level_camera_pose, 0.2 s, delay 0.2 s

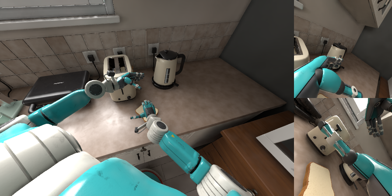R -9 410 266, -13 84 53, -21 -54 81, 47, tips 81 13 28, 14 69 82, 3 70 83, -8 70 80, -19 69 67. L -23 249 296, 97 21 -10, -10 0 -99, 63, tips 10 8 81, 14 -69 82, 3 -70 83, -8 -70 80, -19 -69 68. Camera 503, 0 76 65, 100 0 0
R498602317487584553479446581047t500500500i500500500m500500500r500500500l500500500 L494562324597521490490500401063t500500500i500500500m500500500r500500500l500500500

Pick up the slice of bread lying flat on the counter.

R498607316487584553479446581047l501500500 L494566324
